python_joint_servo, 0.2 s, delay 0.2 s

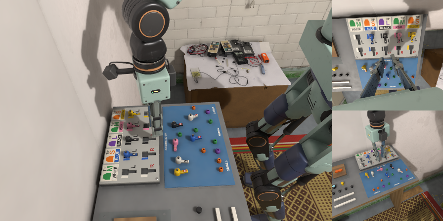R joints -21 43 6 95 -6 42 9, 509 230 65, 1 0 -100, 37 -93 0, 24. Torso joints 408. Base. Camera 416 611 514, 11 -69 -72, -99 -13 -4
arm.servo_j([-0.373, 0.749, 0.106, 1.661, -0.113, 0.729, 0.159])
arm.gripper.move(0.024)
torso.move(0.408)
base.move(0.000, 0.000, 0.000)

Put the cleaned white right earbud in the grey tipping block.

arm.servo_j([-0.251, 0.582, 0.155, 2.018, -0.182, 0.557, -0.078])
